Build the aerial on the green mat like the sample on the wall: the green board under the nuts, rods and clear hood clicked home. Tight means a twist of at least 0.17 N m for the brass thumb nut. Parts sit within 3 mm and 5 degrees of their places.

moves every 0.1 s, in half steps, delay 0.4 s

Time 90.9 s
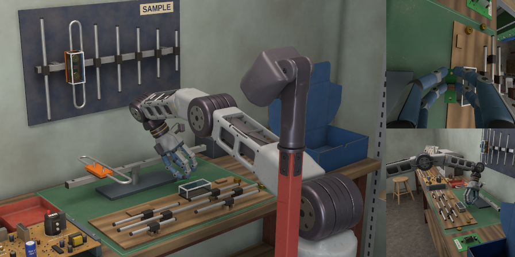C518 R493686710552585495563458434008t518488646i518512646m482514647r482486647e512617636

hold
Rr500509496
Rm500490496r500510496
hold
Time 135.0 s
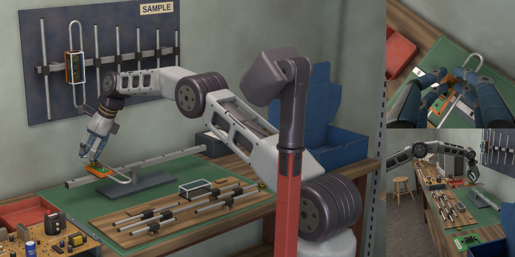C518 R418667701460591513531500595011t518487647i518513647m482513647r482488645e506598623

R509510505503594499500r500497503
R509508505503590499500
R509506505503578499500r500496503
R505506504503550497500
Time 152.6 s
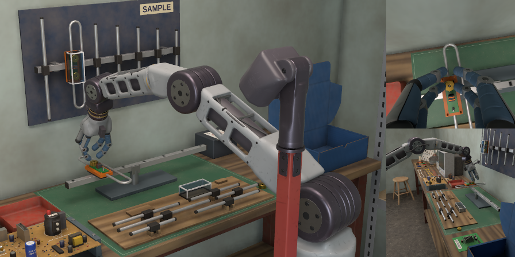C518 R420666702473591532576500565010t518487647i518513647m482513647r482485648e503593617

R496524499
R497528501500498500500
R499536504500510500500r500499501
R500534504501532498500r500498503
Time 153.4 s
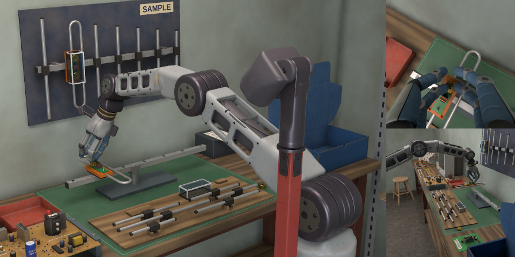C518 R418668701460590515537500593010t518487647i518513647m482513647r482488643e505598623

R506534507503568499500r500496506
R507534509503566499500m500500499
R506534511503558499500m500499499r500493506
R505534510503536499500r500491506
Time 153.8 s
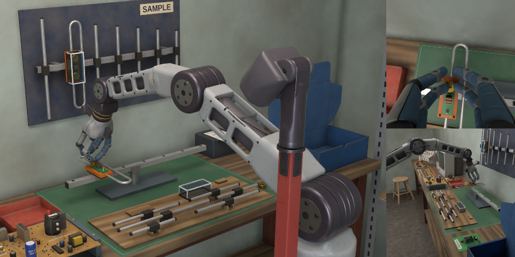C518 R419668702473591531576501565010t518487647i518513647m482514647r482490644e502594618

Rr500489507
Rm500497500r500487507
Rr500486508
Rr500485508
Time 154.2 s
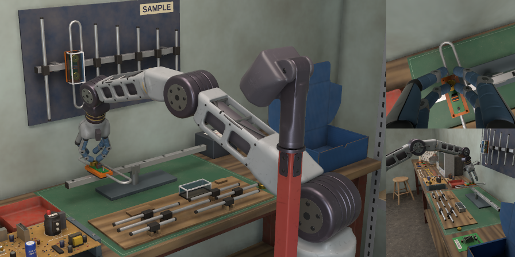C518 R420668702485591538594501534010t518487647i518513647m482515647r482493644e499597616

Rm500497499r500484508
Rm500497499r500483508
Rr500482508
Rm500497499r500481508
R504534512505518498500r500479508
R506534511505536498500m500497499r500478508
R505534510505532498500
Rr500477509
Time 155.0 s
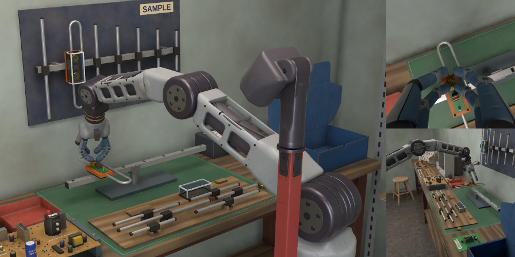C518 R420668702485591538594501533010t518487647i518513647m482514647r482492644e499597616

R502534511503506497500r500476509
Rr500475509
hold
Rr500474509
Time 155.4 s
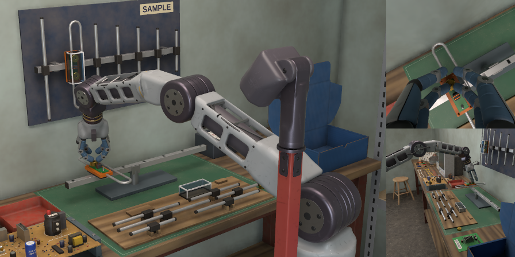C518 R421668702492591540598501517010t518487647i518513647m482513646r482492644e497600615

Rr500473509
Rr500472509
hold
R502526511r500471509
R503504510m500499500r500470508
R502490507504490500500t500497500i500503500m500502500r500467507
R495488507504460500500i500504500m500505501r500466506
R493490502504432501500t500501500i500499500m500501500r500499500
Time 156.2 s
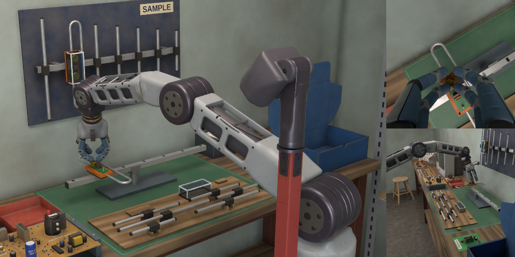C518 R421668702492591540599501516010t518487647i518513647m482512646r482492644e496601615

R494494500502422501500i500498500r500521496
R494498498502424501500r500524495
R493502497500424500500m500499500r500516496
R495500496499424502500
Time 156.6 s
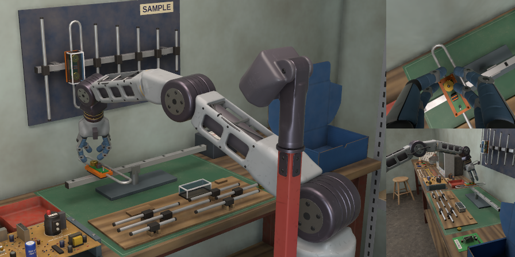C518 R421666703489591540596500527014t518485647i518515647m482514646r482463652e498598616

R496502499499424502500r500503499
R495506496499436502500
R496514499500462500500
R496524499
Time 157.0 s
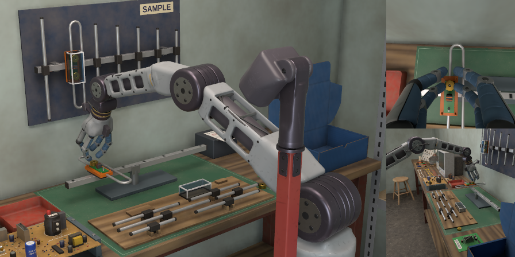C518 R419666702468591527564500577010t518487647i518513647m482513646r482485648e505593619

R497528501
R499536504500510500500
R500536506500532500500
R503534508501554498500r500499503
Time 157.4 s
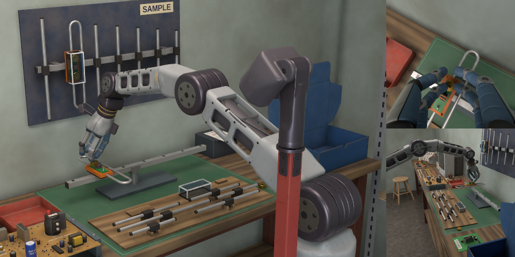C518 R418667701460591514533500594010t518487647i518513647m482513646r482487646e506598623

R503534508501564498500r500499504
R505532508501566498500
R505532508503568499500r500497505
R506532507503568499500r500497506
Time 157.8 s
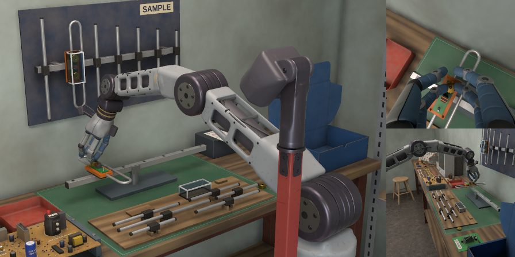C518 R418668701462590519545501589010t518487647i518513647m482513646r482488644e505596621

R508532507503568499500r500495506
R507532509503558499500r500494506
R505534510503536499500r500492506
Rr500491507
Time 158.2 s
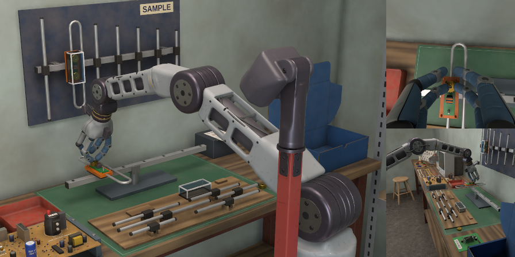C518 R419668702474591533579501561010t518487647i518513647m482514646r482490644e501595617

Rm500498500r500489507
Rm500497500r500488507
Rr500486508
Rr500485508
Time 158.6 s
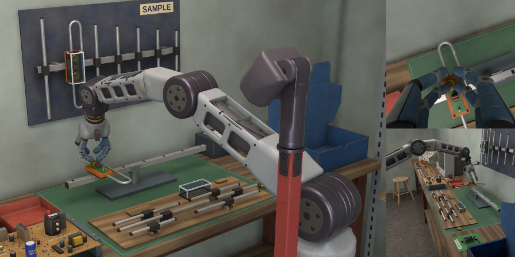C518 R420668702485591539594501533010t518487647i518513647m482514647r482492644e499597616

Rm500497500r500484508
Rr500483508
Rr500482508
R505534510505516498500m500497499r500481508
R506534511505534498500r500480508
R505534510505534498500r500480508
Rr500478508
Rm500498499r500477508
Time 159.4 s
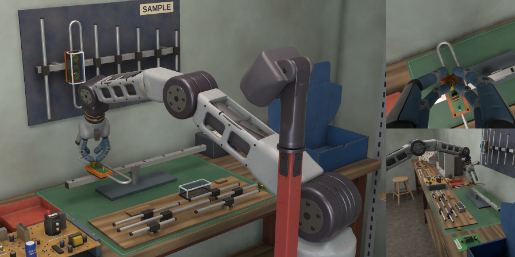C518 R420668702485591538594501533010t518487647i518513647m482513647r482492645e499597616

Rr500476508
Rr500475508
hold
Rm500499499r500474508
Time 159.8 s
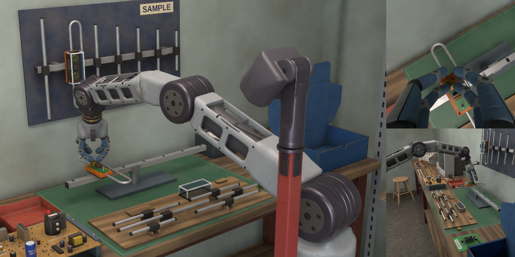C518 R421668702492591541599501516010t518487647i518513647m482512647r482491645e497600615

Rr500473508
Rm500499499r500472508
R502526511
R503506510r500471508
R501490509503490499500t500497500i500503500m500503500r500468507
R495488507504460500500t500496500m500505500r500467506
R493492502502434501500t500501500i500499500m500501501r500496501
R493492497502422501500t500502500i500498500r500519496
R494498500502422501500r500524495
R494500498502424501500r500517496
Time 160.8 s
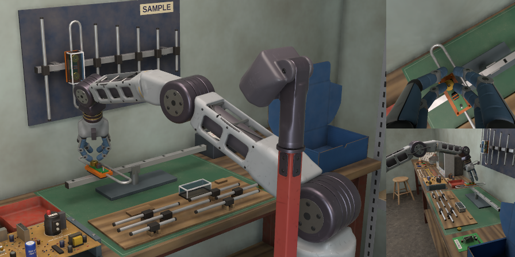C518 R422667703492591540598500519011t518487647i518513647m482512646r482475651e497599616

R495502496499426502500r500508498
R495504496497424501500
R495506496500434500500
R496514499500462500500
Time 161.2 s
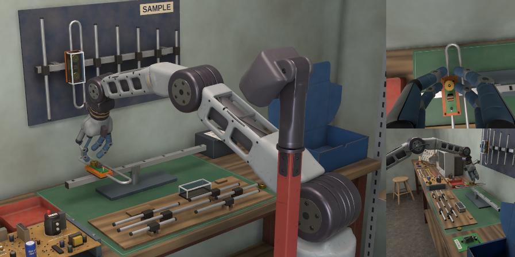C518 R420666702474591533578500563011t518487647i518513647m482514647r482479649e503593617

R496522499500486500500
R497530501
R499536504500510500500
R502536507500534500500
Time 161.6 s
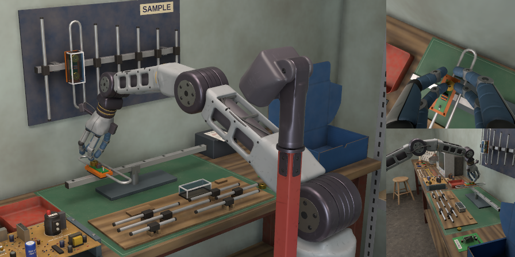C518 R418666701461591516538500592010t518487647i518513646m482513647r482487647e506596622

R503534510501554498500r500499503
R503534508501564498500
R503534508503566499500r500498504
R505534508503568499500r500497505
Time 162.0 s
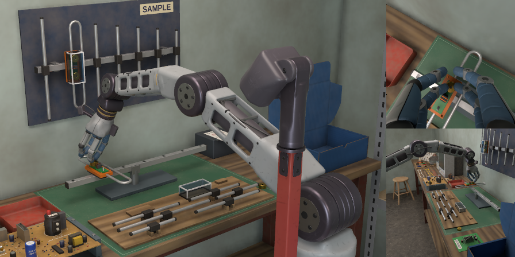C518 R418668701460590514534500594010t518487647i518513646m482514647r482488644e505598623

R508534507503568499500
R508532507503568499500m500499500r500495506
R507532509503558499500
R505532510503536499500r500493506
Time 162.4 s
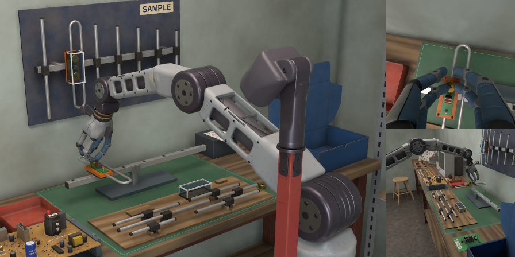C518 R419668702469591528568501573010t518487647i518513646m482513646r482489644e503594618

Rr500491507
Rr500490507
R503534510r500488507
Rm500497500r500487507
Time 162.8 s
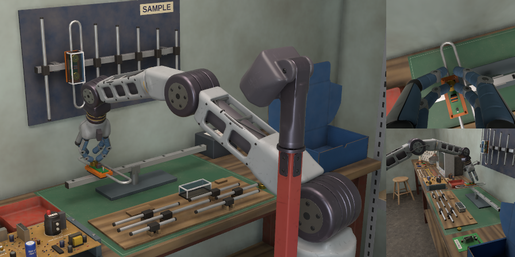C518 R420668702483591538592501538010t518487647i518513646m482514647r482491644e499596616

Rr500486508
Rr500485508
Rr500484508
Rm500497499r500483508
R505534510503516497500r500482508
R506534511503534497500r500481508
R505536510503534497500r500480508
Rr500479508
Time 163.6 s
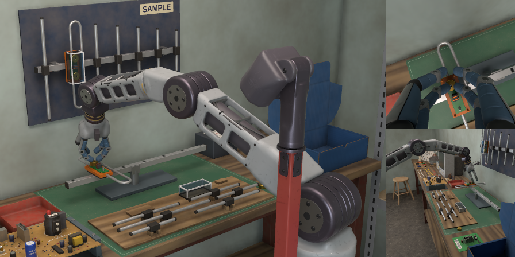C518 R420668702485591539594501533010t518487647i518513646m482514647r482492645e499597616

Rr500478508
Rm500498499r500477508
Rr500476508
Rr500475508
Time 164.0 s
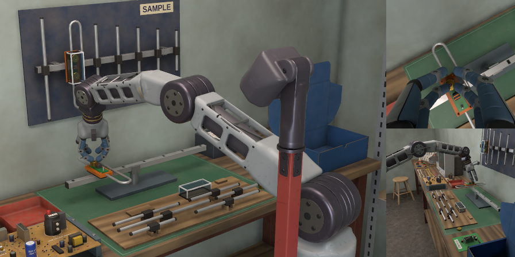C518 R421668702492591540598501518010t518487647i518513646m482513647r482492645e497600615

Rr500474508
Rm500498499r500473508
R502534511r500472508
R502526511
R503506510m500499499r500471508
R502490507504490500500t500498500i500503500m500503500r500468507
R495488507504460500500t500497500i500504500m500505501r500467506
R491492501504432501500t500501500i500499500m500501501r500497500
R492494499502422501500i500498500r500519496
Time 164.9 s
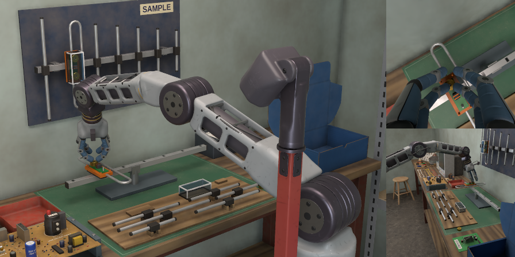C518 R422667702493592540599500516010t518487647i518513646m482511646r482489646e497601616

R494496498501424503500r500524495
R494502498500424500500r500517496
R495502496500424500500
R495504496500424500500r500503499
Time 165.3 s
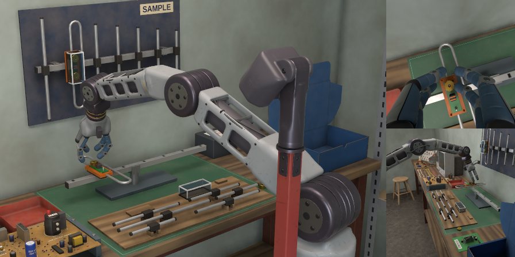C518 R420666703481591537589500546013t518486647i518515647m482514647r482465652e500596616

R495504496499436502500
R498514499499462502500
R498526499
R497528501
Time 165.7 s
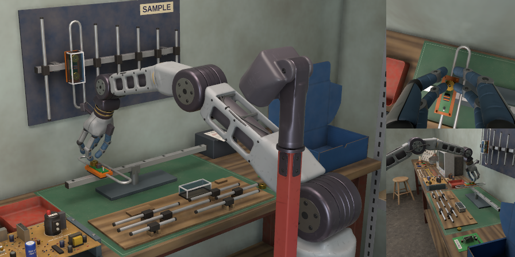C518 R419666701465591523554500584010t518487647i518513646m482513647r482486647e505594619

R499536504500510500500
R500536506501532498500
R503534508501554498500
R503534508501564498500r500499504
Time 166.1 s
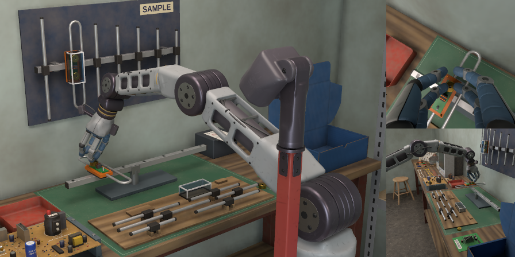C518 R418667701460590514533500594010t518487647i518513646m482513647r482488646e506597623

R503534508501566498500
R505532508501568498500r500497505
R506532507503568499500
R508532507503568499500r500495506
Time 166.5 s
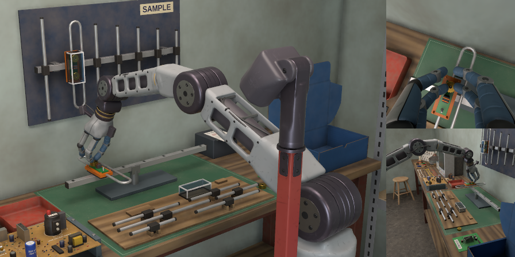C518 R418668702466591525559501581010t518487647i518513646m482513646r482488644e504595619

R506532507503558499500r500494506
R505532508503536499500r500492506
Rr500490507
Rr500489507
